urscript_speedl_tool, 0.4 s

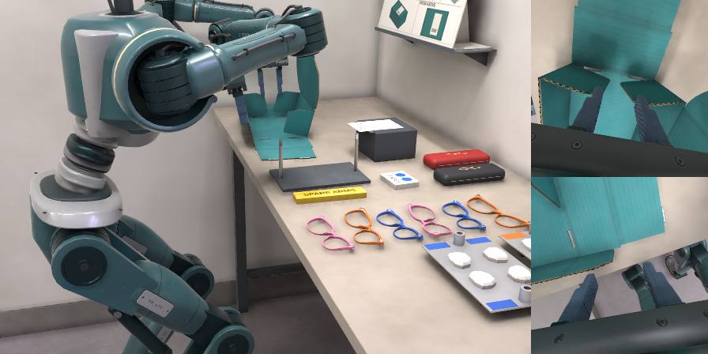R -61 391 1444, 19 98 2, 10 1 -100, 60. L 12 396 1748, 8 100 0, 99 -8 11, 41. Base. Camera 484, 0 36 93, 100 1 0

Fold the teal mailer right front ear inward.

speedl(in_tool([0.042, 0.023, 0.123, -0.01, 0.02, -0.01]), a=5) # right
rq_move(117) # right
speedl(in_tool([0.000, 0.000, 0.000, 0.00, 0.00, 0.00]), a=5) # left
rq_move(150) # left
set_base([0.000, 0.000, 0.000])
